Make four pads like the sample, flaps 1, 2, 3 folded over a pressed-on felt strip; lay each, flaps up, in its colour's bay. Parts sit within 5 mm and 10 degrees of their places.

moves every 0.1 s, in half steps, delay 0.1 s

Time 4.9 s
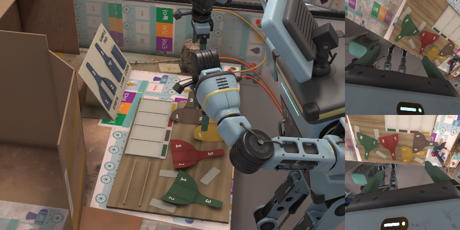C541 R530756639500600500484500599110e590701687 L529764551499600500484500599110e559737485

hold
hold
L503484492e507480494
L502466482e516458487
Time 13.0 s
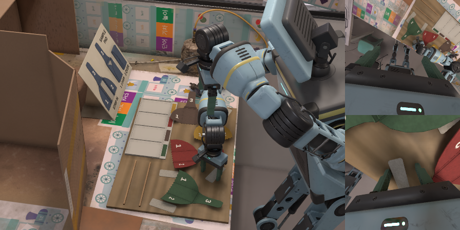C541 R547869584500600500422499562064e551798661 L532734536499600500484500599110e577705480

hold
R502482501
R508462503499502497500
R530464517498510499500
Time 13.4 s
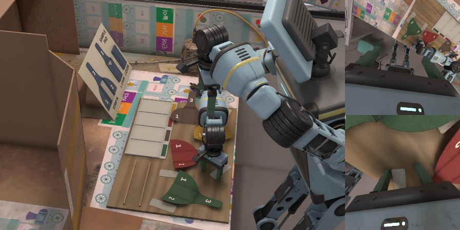C541 R547868585500600501422499562064e550798661 L531734536500600500484500599110e577705480

R553484534500516500500e517496536
R552496534501516498500
R536500524501512498500
R519502511500508500500
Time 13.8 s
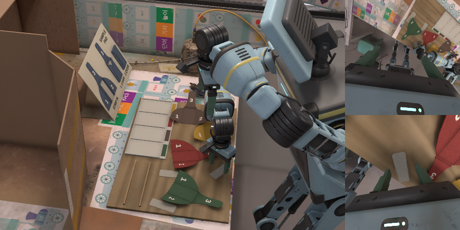C541 R556863591500600500429500570064e554797668 L531734536499600500484500599110e577705480

hold
R500500500
hold
R500502500
R500516500
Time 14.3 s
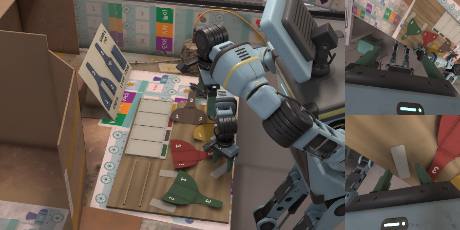C541 R558864592500600500430500572064e554797669 L531734536499600500484500599110e577705480

R502530501501500498500
R502532501
R500526500
R500514500
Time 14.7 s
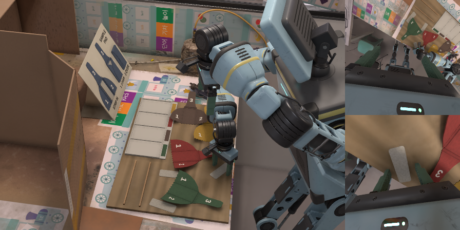C541 R558869592501600500430500572064e555800668 L531734536499600500484500599110e577705480

hold
hold
hold
R500506500
